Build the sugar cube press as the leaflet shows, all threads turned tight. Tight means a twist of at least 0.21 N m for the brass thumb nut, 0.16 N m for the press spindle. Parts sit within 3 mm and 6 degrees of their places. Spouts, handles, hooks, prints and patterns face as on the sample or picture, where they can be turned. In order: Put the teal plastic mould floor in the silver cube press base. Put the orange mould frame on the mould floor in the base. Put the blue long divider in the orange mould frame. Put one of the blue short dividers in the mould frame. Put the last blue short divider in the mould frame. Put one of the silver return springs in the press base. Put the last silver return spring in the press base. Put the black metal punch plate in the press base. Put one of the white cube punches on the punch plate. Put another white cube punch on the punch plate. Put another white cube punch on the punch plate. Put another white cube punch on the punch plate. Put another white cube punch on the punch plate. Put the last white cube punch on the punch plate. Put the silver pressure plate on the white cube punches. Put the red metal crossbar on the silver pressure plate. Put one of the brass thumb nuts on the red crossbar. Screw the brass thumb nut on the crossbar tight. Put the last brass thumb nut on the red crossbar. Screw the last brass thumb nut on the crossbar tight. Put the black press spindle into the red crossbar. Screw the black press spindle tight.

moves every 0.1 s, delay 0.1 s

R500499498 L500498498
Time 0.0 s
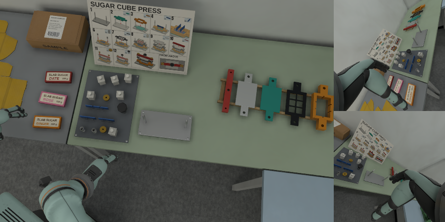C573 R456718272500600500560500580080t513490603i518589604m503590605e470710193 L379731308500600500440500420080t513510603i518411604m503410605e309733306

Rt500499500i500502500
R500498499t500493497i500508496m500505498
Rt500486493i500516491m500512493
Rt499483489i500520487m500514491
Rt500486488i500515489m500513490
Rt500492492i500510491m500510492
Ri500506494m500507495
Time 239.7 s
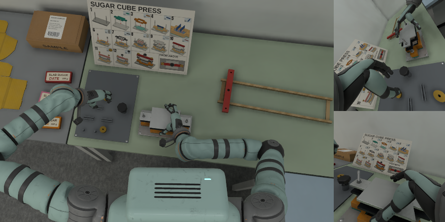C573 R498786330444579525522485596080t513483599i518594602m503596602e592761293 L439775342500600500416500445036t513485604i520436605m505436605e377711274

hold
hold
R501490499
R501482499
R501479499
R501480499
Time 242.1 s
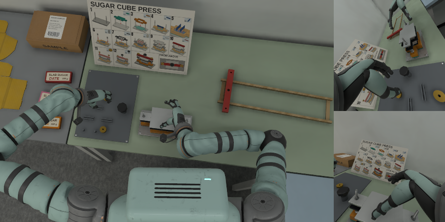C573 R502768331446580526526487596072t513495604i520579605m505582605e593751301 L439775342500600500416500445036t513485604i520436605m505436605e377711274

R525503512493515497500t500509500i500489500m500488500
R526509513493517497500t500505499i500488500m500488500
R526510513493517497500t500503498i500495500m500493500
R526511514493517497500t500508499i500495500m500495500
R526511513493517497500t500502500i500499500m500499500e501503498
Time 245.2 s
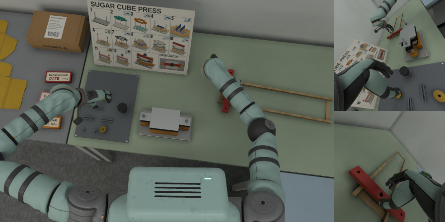C573 R568799368500600500598500482036t512515604i520564605m505564605e581746308 L439775342500600500416500445036t513485604i520436605m505436605e377711274

R502512499e488512495
R502515499
R502514499
R501508499
hold
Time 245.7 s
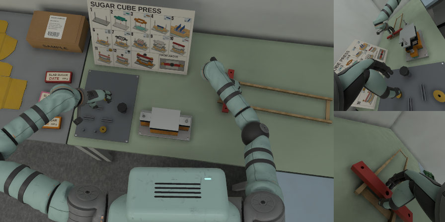C573 R568806368500600500598500482036t512515604i520564605m505564605e576751306 L439775342500600500416500445036t513485604i520436605m505436605e377711274

hold
R501498498t500503500i500498500m500497500
Rt500505500i500496500m500495500
hold
Rt500504500i500496500m500495500
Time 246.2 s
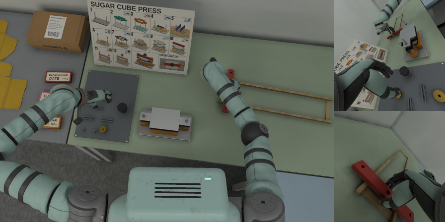C573 R568806368500600500598500482028t513519604i520561605m505559605e576751306 L439775342500600500416500445036t513485604i520436605m505436605e377711274

Rt500503500i500496500m500495500
Rt500498500i500496500m500495500
Rt500498500i500496500m501500500
Ri500496500m500501500
Ri500496500
Rt500503500i500499500m500498500
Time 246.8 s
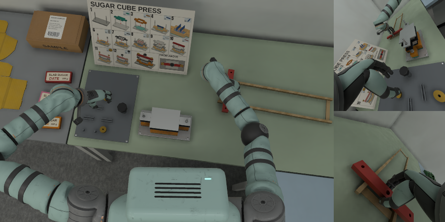C573 R568806368500600500598500482025t512518604i520555605m505557606e576751306 L439775342500600500416500445036t513485604i520436605m505436605e377711274

Rt501512498i500497499m500494498
Rt502519495i499493497m500491496
Rt502520494i499491497m500491496
Rt502520494i499490497m499490496
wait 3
R501497499
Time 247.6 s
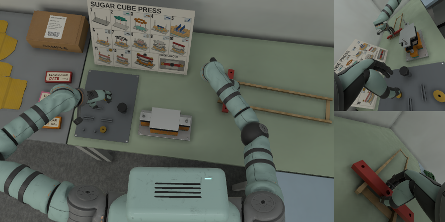C573 R568806368500600500598500482020t513521604i520554605m505554605e576751306 L439775342500600500416500445036t513485604i520436605m505436605e377711274

R501496499
R501494499
R501491498
R500485498
R498479498500499500500
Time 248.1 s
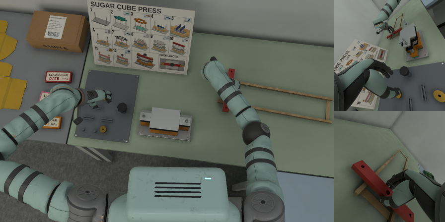C573 R568802368500600500598500482020t513521604i520554605m505554605e578749306 L439775342500600500416500445036t513485604i520436605m505436605e377711274

R492477494500494500500
R484478489500488500500
R478481486500484500500
R474484484500483500500
R473486483499482500500
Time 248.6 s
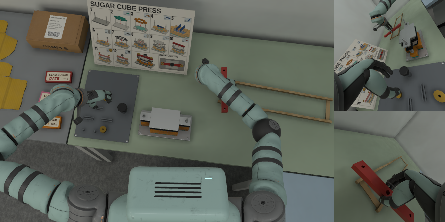C573 R558792363500600501600499504020t513521604i520554605m505554605e586745307 L439775342500600500416500445036t513485604i520436605m505436605e377711273

R474486484499481500500
R474486484499481501500
R474486484499481501500
R474486484500481500500
R474486484500482500500
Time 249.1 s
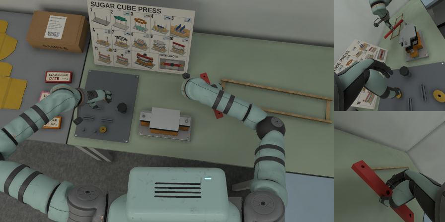C573 R544786354501600500592499540020t513521604i520554605m505554605e587741309 L439775342500600500416500445036t513485604i520436605m505436605e377711274

R474486484500482500500
R474486485500481501500
R474486485499481501500
R474486484499482500500
R474486484500482500500t501519494i498490497m500491497
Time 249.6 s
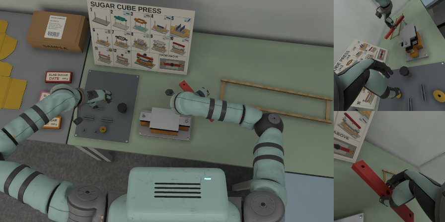C573 R529779346500600500572500570020t513521604i520554605m505554605e584738311 L439775342500600500416500445036t513485604i520436605m505436605e377711274

R474486484500482500500
R475486484500482500500
R475486485500481501500
R474486485499481501500
R474486484500482500500
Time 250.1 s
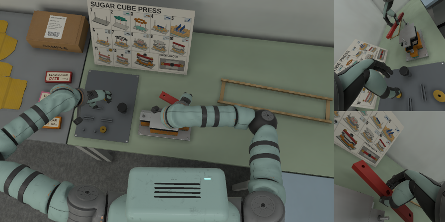C573 R514772338500600500543500590020t513521604i519554605m505554605e578737313 L439775342500600500416500445036t513485604i520436605m505436605e377711274

R474485484500482500500
R475486485500482500500
R478491486500484501500
R482497488500488501500
R490505492500494500500
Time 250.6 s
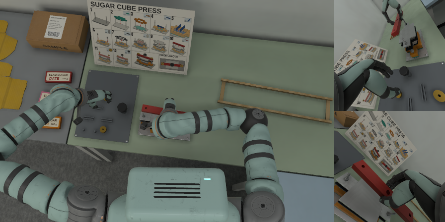C573 R501768330500600500513500599020t513521604i519554605m505554605e571737313 L439775342500600500416500445036t513485604i520436605m505436605e377711274

R497510496500498500500
R500508499
R501503499
R501500498
hold
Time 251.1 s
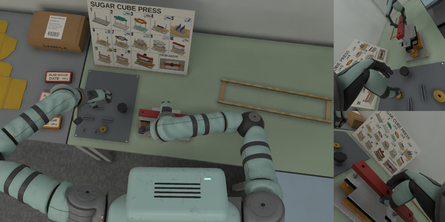C573 R500772329500600500512500599020t513521604i519554605m505554605e570741312 L439775342500600500416500445036t513485604i520436605m505436605e377711274

R501498499
hold
hold
R501500500500499500500
R500502502
hold
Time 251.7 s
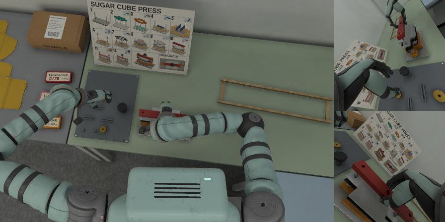C573 R500773330501600500511500599020t513521604i519554605m505554605e571742311 L439775342500600500416500445036t513485604i520436605m505436605e377711274

R501499500
R501499499
R500499499
hold
R500498498
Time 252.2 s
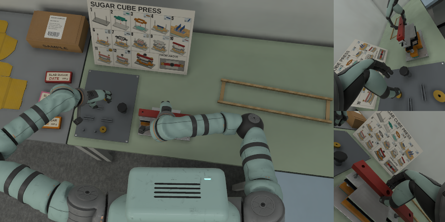C573 R499773330500600500511500599020t513521604i519554605m505554605e570743311 L439775342500600500416500445036t513485604i520436605m505436605e377711274

hold
R501499498
hold
R502499498
hold
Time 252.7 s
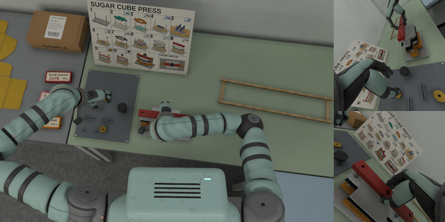C573 R499774330500600500511500599020t513521604i519554605m505554605e570743311 L439775342500600500416500445036t513485604i520436605m505436605e377711274

R502498499
R502498500
R501499500t500519494
R500499500
hold
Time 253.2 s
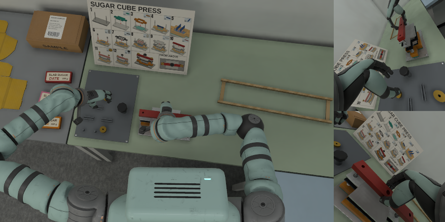C573 R499774330500600500511500599020t512521604i519554605m505554605e571743311 L439775342500600500416500445036t513485604i520436605m505436605e377711274

R500498499
R500499498
R501499498
hold
hold
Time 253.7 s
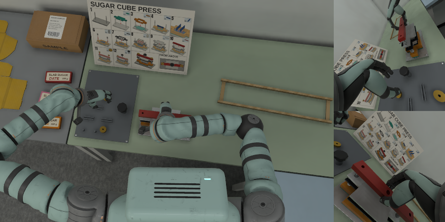C573 R499775330501600500511500599020t512521604i519554605m505554605e570744311 L439775342500600500416500445036t513485604i520436605m505436605e377711274

R501505499
R501512499
R501513499
R501510499t501514496i499492497m500493497
R501505499t500505499i500497499m500497499
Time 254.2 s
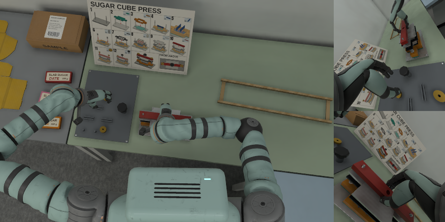C573 R499780330501600500511500599021t512521604i519554605m505554605e571748308 L439775342500600500416500445036t513485604i520436605m505436605e377711274

R501500499501499500500t500499500i500501500m500501500
Rt500499500i500502500
R501498498500500500500t500499500i500502500m500502500
Rt500498500i500502500m500503500
Rt500495500i500506500m500507500
Rt500496500i500506500m500507500
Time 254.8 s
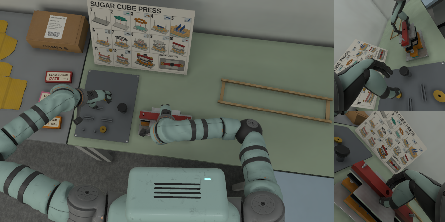C573 R499781330501600501510499599027t512518604i520557605m505558605e571749308 L439775342500600500416500445036t513485604i520436605m505436605e377711274

Ri500505500
Rt501500500
hold
hold
R502491500 L501491498
R505483502500501500500t500497500i500503500m500502500 L500487496
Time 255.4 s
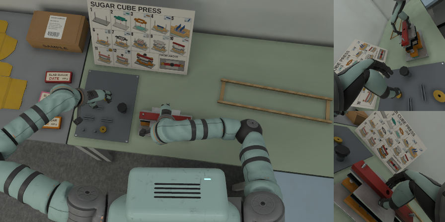C573 R499781330501600500510500599036t513515604i520563605m505564606e571748308 L439774342500600500416500445036t513485604i520436605m505436605e377710273

R516482509500506500500t500492500i500509500m500508500 L499503488
R529485518500511500500t500486500i500514500m500513500 L497525480
R538487524500514500500t500483500i500514500m500517499 L495537475
R543489526500516500500t500483499i500516499m500518499 L495541474
R544491527500517500500t500487499i500512499m500513500 L496539475
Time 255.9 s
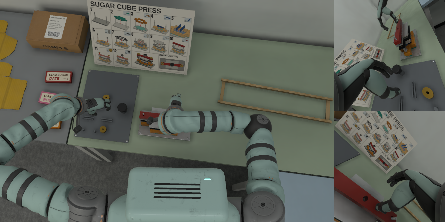C573 R513773339500600500527500596067t513499605i520579605m505580605e582741310 L437785333500600500416500445036t513485604i520436605m505436605e375712268

R543491527500517500500m500507500 L496535477
R543490527501517500500 L497526483
R544490527501517499500i500501500 L499516489
R544491527500517499500 L500507494
R544491527500517500500 L500502497
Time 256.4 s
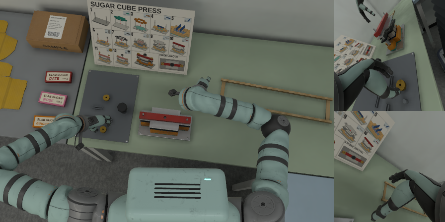C573 R537768355500600500557500582080t512489603i520589604m506589605e593736309 L435800324500600500416500445036t513485604i520436605m505436605e375717265

R544491527501517500500
R543490527501517500500
R543490527501517500500
R543491526501517499500
R541491525500516499500e496497503
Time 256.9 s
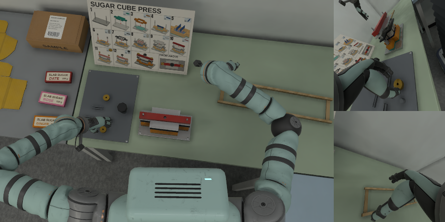C573 R560764371500600500581501559080t512489603i520589604m506590605e597732308 L435800323500600500416500445036t513485604i520436605m505436605e375717265

R537491523500514500500
R528493517501511500500
R518495511501507499500
R509497504501503499500
hold
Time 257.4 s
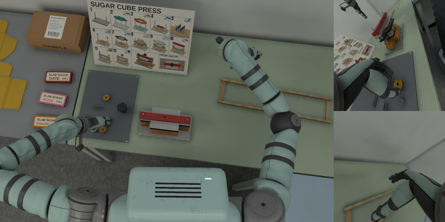C573 R576761381500600499591501541080t512489603i520589604m506590605e595730310 L435800324500600500416500445036t513485604i520436605m505436605e375717265

hold
R500499499
L501500499
L501505499
L501510499
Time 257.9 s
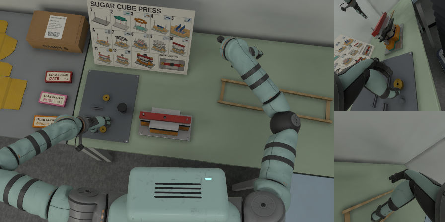C573 R576761381500600500591500541080t512489603i520589604m506590605e595730310 L435801324500600500416500445036t513485604i520436605m505436605e375718265

L501512499
L501511499
L501506499
L501501499
hold
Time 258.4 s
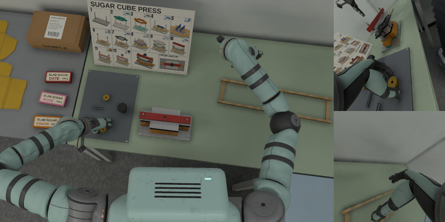C573 R575761382500600500591500541080t512489603i520589604m506590605e595730310 L435807324500600500416500445036t513485604i520436605m505436605e375722266

Lt500497500i500502500m500502500
Lt500495500i500504500m500505500
Lt500495500i500504500
Lt500495500i500504500m500505500
Lt500496500i500504500m500504500
Lt500496500i500504500m500504500
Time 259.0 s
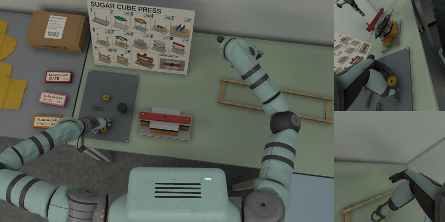C573 R576761381500600500591500541080t512489603i520589604m506590605e595730310 L435807324500600500416500445024t513479604i520442605m505442605e375722266

Lt500501500i500504500m500500501
Li500504500m500499500
Lt500497499i499500500m500502499
Lt501491498i499501499m500504498
Li499502499m500504499
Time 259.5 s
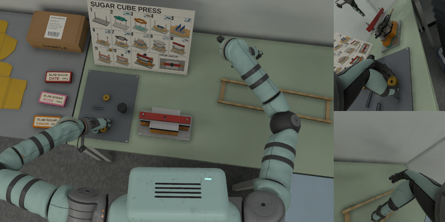C573 R576761381500600500591500541080t512489603i520589604m506590605e595730310 L435807324500600500416500445022t513478604i520444605m505443605e375722266

Lt500491498i500504499m500504499
Lm500505498
hold
Lt501491498
hold
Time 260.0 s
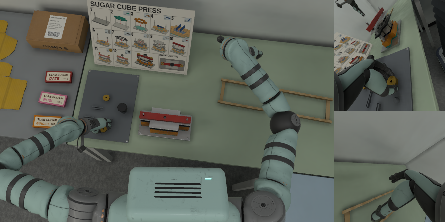C573 R576761381500600500591500541080t512489603i520589604m506590605e595730310 L435807324500600500416500445020t513478604i520445605m506444605e375722266

Lt501490498m499505499
L501497499i499504499
L501490499m500506498
L502481499t500489498i499505499m500507498
L507470499t500489497
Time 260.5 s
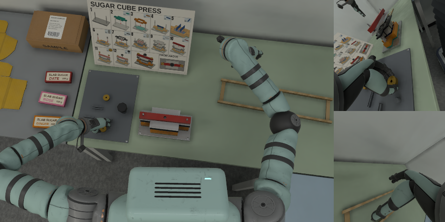C573 R575761382500600500591500541080t512489603i520589604m506590605e595730310 L435803324500600500416500445020t513477604i520445605m505444605e375719266

L513461500500501500500
L525460500500502500500t501487497i499505499
L536463500499503500500t501487496m500508497
L540464500500504500500i499506498
L540465500500505499500e508501522
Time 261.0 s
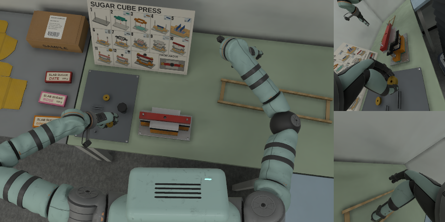C573 R576761381500600500591500541080t512489603i520589604m506590605e595730310 L450783324499600500414499449020t512477604i520445605m506444605e376714270

L541467500500504499500e512504527
L543469500500504500500e514507531
L546472500500504500500e520509537
L548477500500504499500
L549482501500504499500
